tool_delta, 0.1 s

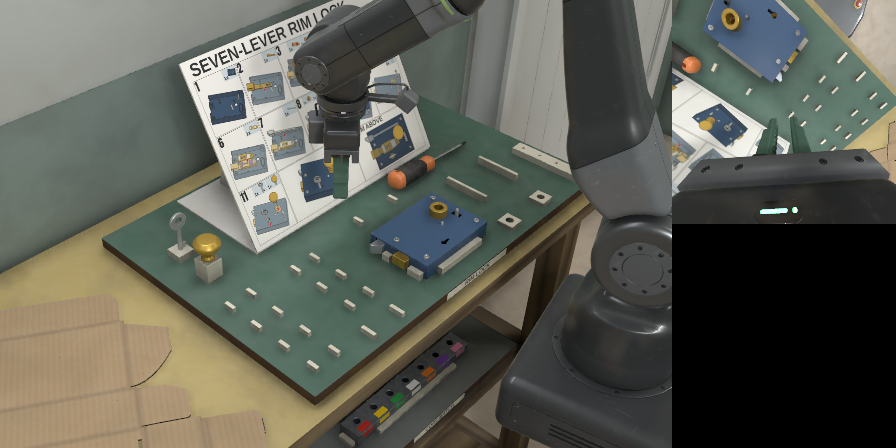R 22 723 1035, 0 100 0, -1 0 -100, 18. Base. Camera 1694, 1 61 79, 100 -2 0

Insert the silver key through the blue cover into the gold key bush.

R443503493500500477500 B500500500
